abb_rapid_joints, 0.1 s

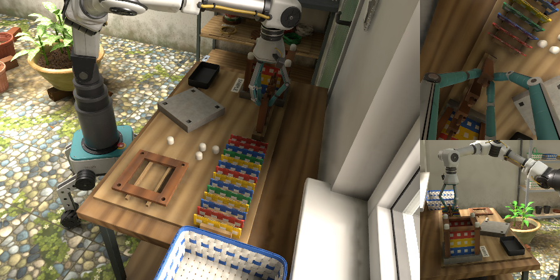R joints -22 124 17 76 -58 78 28, 582 -501 931, 3 -1 -100, -87 50 -3, 16, tips 0 -24 200, 8 6 200, -8 6 200. Torso joints 214. Base. Camera 247 -1252 1481, 17 73 -67, 98 -19 5
MoveAbsJ [-21.5,123.6,17.3,76.3,-58.5,78.3,28.0], vmax, fine, tool0;
g_MoveTo 16.0;
Set_thumb [0.0,-23.6,199.7];
Set_index [7.6,6.1,199.7];
Set_middle [-7.8,6.0,199.9];
Set_torso [213.9];
Set_base [0.0,0.0,0.0];

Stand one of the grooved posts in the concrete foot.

MoveAbsJ [-19.5,124.7,17.7,74.9,-57.5,81.4,26.7], vmax, fine, tool0;
g_MoveTo 1.4;
Set_thumb [0.0,-8.0,195.6];
Set_index [1.0,-5.1,196.0];
Set_middle [-1.1,-6.1,196.0];
Set_base [0.0,0.1,0.0];
